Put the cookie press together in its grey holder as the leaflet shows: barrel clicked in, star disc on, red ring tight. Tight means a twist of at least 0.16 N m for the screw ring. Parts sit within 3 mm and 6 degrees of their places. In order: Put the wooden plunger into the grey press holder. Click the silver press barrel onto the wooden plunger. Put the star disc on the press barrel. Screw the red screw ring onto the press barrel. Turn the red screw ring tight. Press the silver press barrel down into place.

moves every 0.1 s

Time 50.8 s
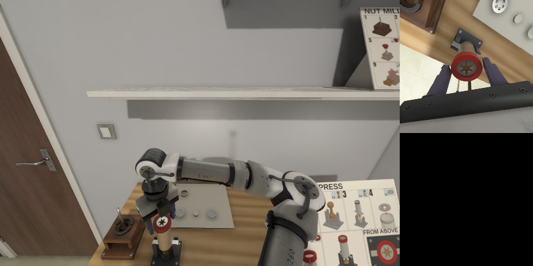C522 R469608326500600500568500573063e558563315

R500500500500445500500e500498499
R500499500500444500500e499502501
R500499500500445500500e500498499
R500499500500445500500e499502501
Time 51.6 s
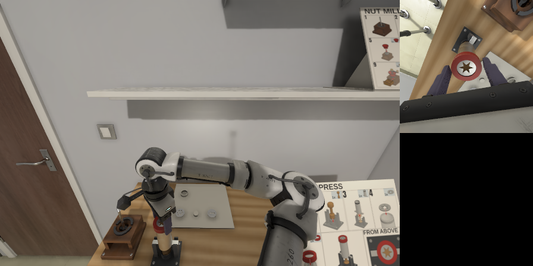C522 R469607326500600500423500564063e558564315

R500499500500445500500e500498499
R500499500500444500497e499502501
R500499500500444500500e499499500
R500499500500450500500e500497499
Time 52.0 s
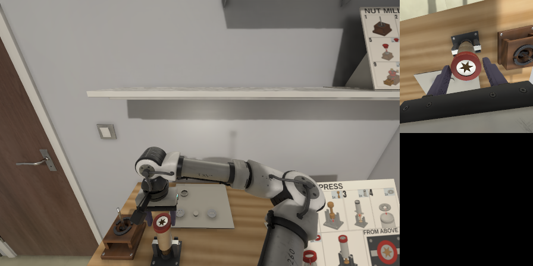C522 R469607326500600500401500488063e558563315

R500500500500476500500
R500502500500503500497
R500503500500516500500
R500503500500521500497
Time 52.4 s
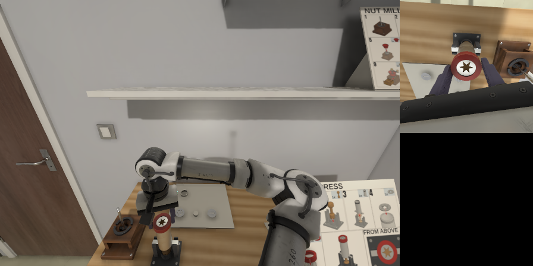C522 R469607326500600500403500477057e558561314

R500502500500533500500
R500503500500546500500e500487494
R500503500500553500500
R500503500500555500500e500483492
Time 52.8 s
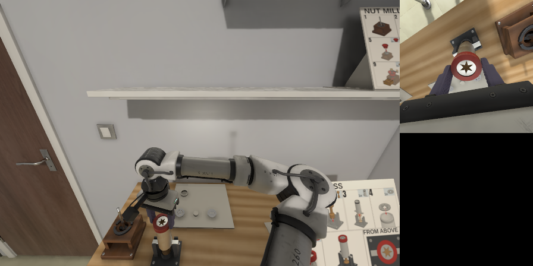C522 R469607326500600500407500536056e558555311

R500503500500555500500e500489495
R500504500500554500500e500500500
R500504500500554500500e501506503
R500504500500554500500e501503501
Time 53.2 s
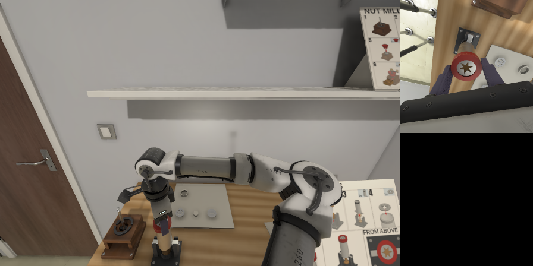C522 R469607326500600500460500592056e558553310

R500504500500555500500e501502500
R500505500500555500500e500500500
R500505500500554500500e501505502
R500505500501553500500e500500500
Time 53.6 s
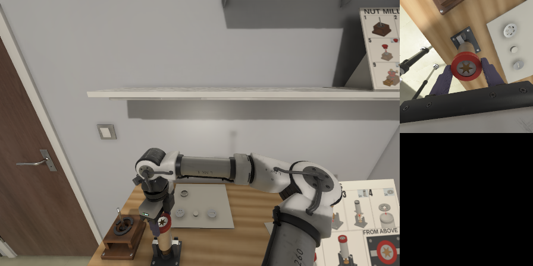C522 R469608326500600500537500593057e558553311

R500505500500548500500e500501500
R500504499500541500500e500503501
R500504499500531500500e500501500
R500504499500522500500
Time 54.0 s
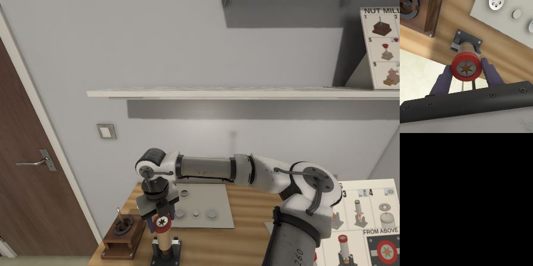C522 R469608326500600500583500556057e558553310

R500504499500512500500
hold
hold
R500504499499508500497e500507504
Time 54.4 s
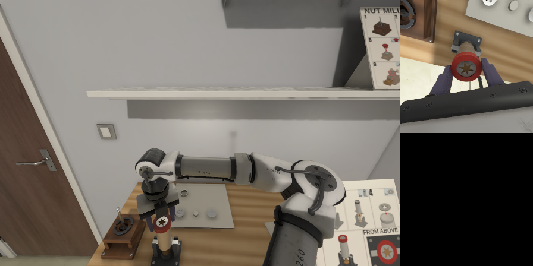C522 R469608326500600501588500547056e558552309

R500504499499516500497e500512506
R500504499499520500500e501507503
R500504499500520500500e499498499
R500503500500513499497
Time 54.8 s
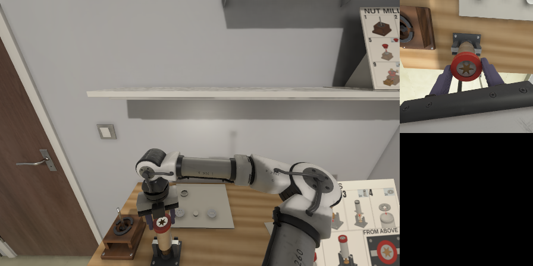C522 R469608326500600500597500523056e558554310

R500503500500505499497
R500503500500502500497
R500503500500501500497
R500503500500501499497
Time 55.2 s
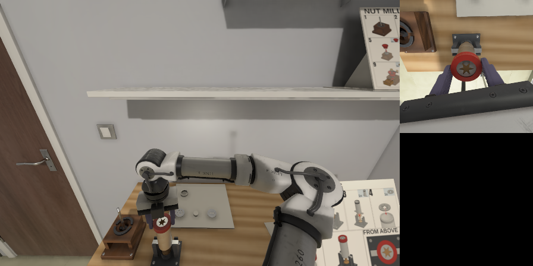C522 R469608326499600500598500519056e559553310

R500503500499501499497
hold
R500503500500500500497
R500503500500500500497
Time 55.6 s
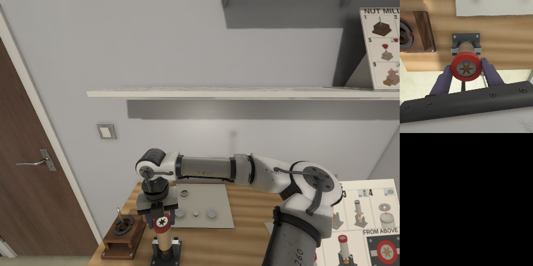C522 R469608326500600500598500519056e558553310

R500503500500500500497
R500504500500502500497
R500504500500508500497
R500505500500516500497e499505503
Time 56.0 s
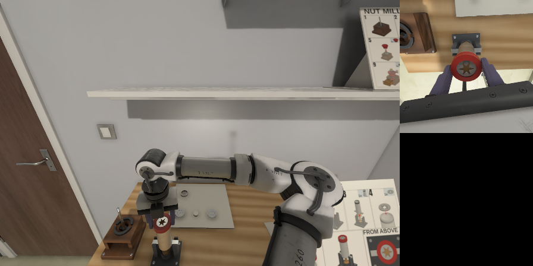C522 R469608326500600500599500515056e558552310

R500505500500527500497e499508504
R500505500500532500500e499500500
R500505499499523499497e498495499
R500504500499510499500
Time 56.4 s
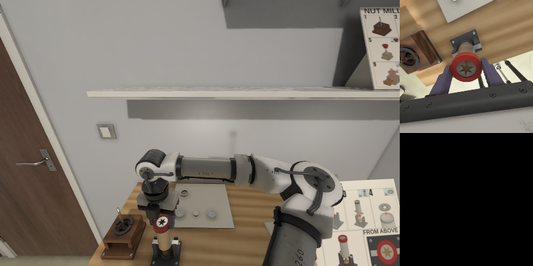C522 R469608326500600500598500480056e558553310

R500503500
R500503500500502500500
hold
hold
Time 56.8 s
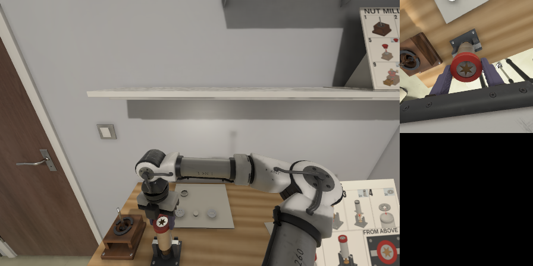C522 R469608326500600500598500478056e558552310

R500500500500500500500
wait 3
R500500500500500500523
hold
hold
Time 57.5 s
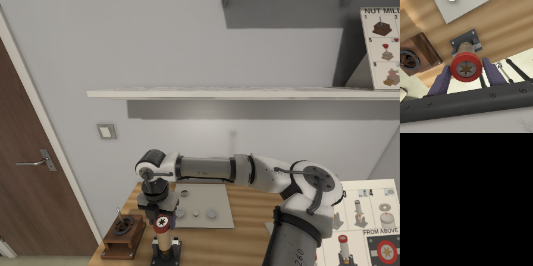C522 R469608326500600500598500478069e558552310

hold
hold
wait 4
R500501500499500500500
R500504500495501501500
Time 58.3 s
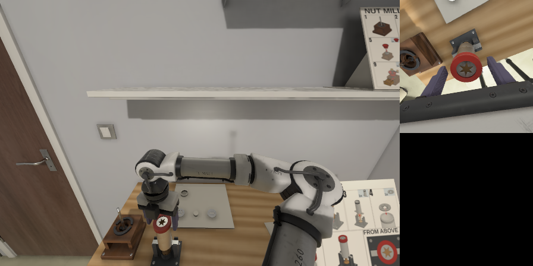C522 R469609326500600500598500478079e558553310

R500508499491501502500
R500511498487500503500
R499512498483500504500
R499513498481500504500
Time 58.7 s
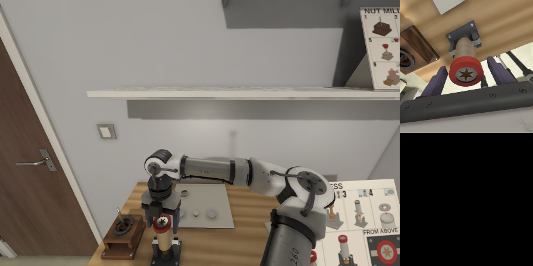C522 R469613325496598482597500477079e559560313

R499513499481500504500
R500512498481500505500
R500511498481500505500
R500511499482500504500
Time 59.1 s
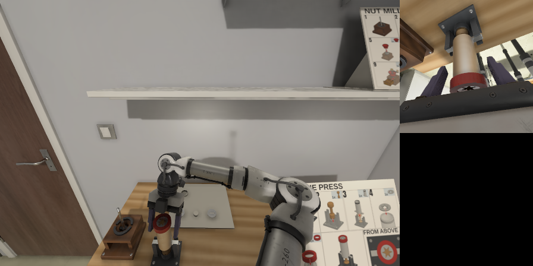C522 R469618325489589455597500477079e559571316

R499510499483500504500
R500507499486500503500
R500505499491500502500
R500502500496500501500
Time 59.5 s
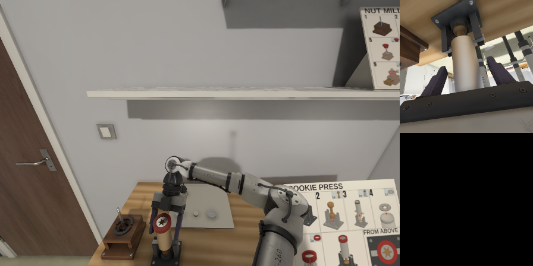C522 R469621324485577438597500477079e557579318

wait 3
R500500500500500500460
R500500500500500500460
R500500500500500500460
hold
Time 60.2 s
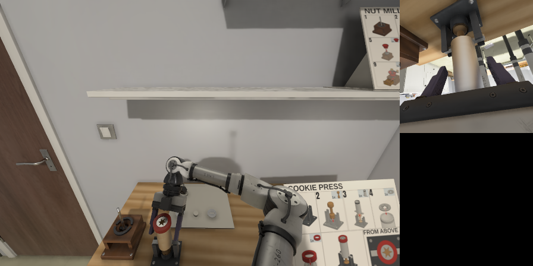C522 R469621324485576437597500477072e557579318

R500500500500500500460
R500500500500500500460
R500500500500500500460
R500500500500500500490
R500500500500500500490
R500500500500500500490
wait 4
R500497500
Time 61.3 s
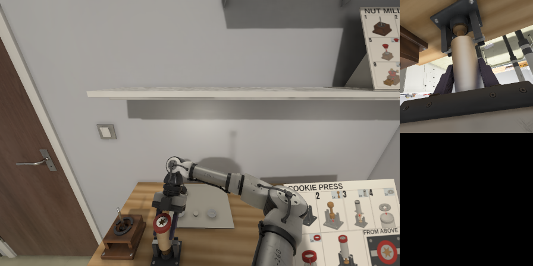C522 R469621324485576437597500477046e557579318

R500495500
R500499500
R500505500
R500511500
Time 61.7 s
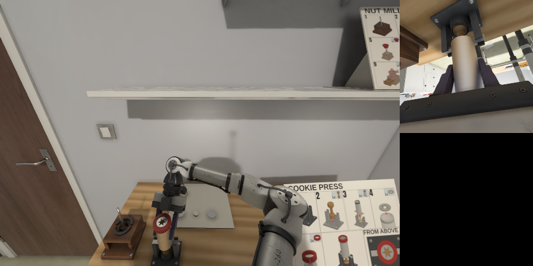C522 R469621324485576437597500477046e557579319

R500516500
R500517500
hold
hold
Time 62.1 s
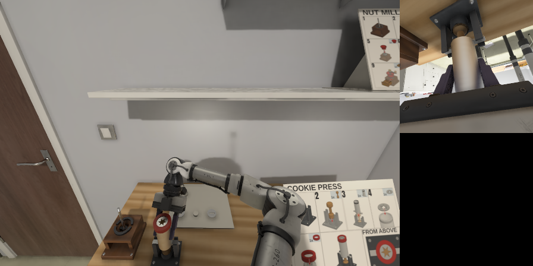C522 R469622325485575436597500478046e557580319

hold
R500511500e502508499
R500508500e503505498
R500504500
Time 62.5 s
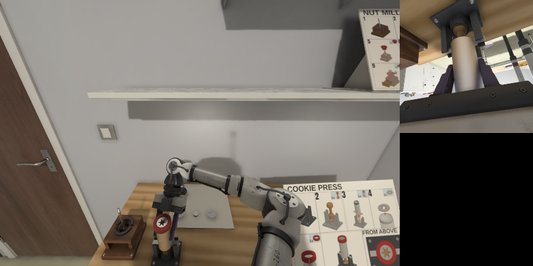C522 R469622325485576436597501478046e557581319

R500501500
R500499500
R500498500
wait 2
R500499500
R500500500501500499533
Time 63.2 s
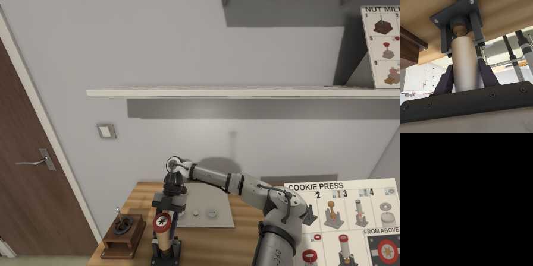C522 R469621324485576436597500478046e557580318

hold
R500501500
hold
hold
hold
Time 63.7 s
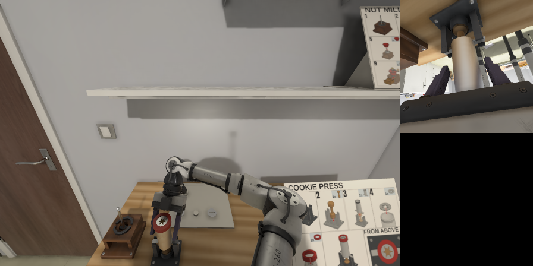C522 R469621324485576437597500478077e557580319

hold
hold
R500499500501500500500
R500497501505500499500
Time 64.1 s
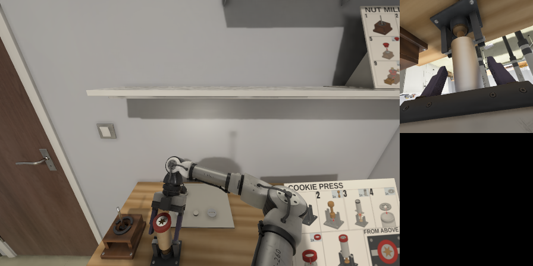C522 R469621324486577438597500478079e557579318

R500495501509500498500
R500491500513500497500
R501488501517500496500
R501487501519500496500
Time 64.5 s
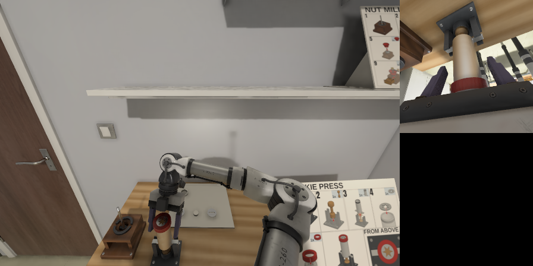C522 R469617325490589456597500478079e558571317

R500486501519500496500
R500486502519500496500
R500486502519500495500
R501486502518500495500e499475492
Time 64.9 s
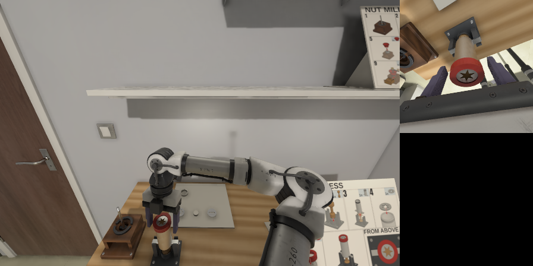C522 R469611325497598482597499478079e559559312

R500486501517500496500
R500490501513500498500
R500493501509500498500
hold
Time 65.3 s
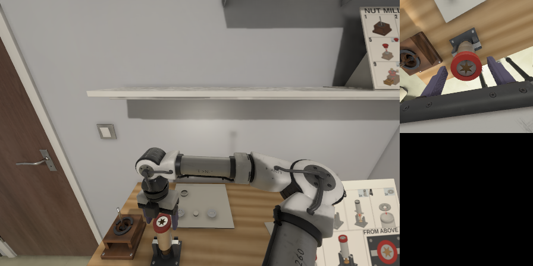C522 R469607326500600500597500477079e558552310

hold
hold
R500500500500500500484
hold
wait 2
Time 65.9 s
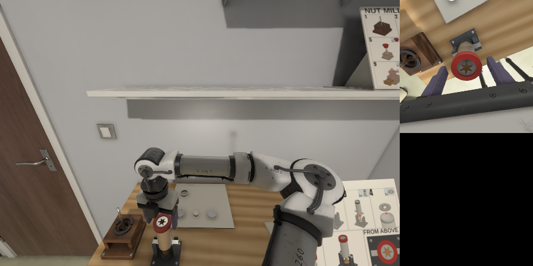C522 R469607326500600500597500477071e558551309

hold
hold
R500494500500500500514
R501483500
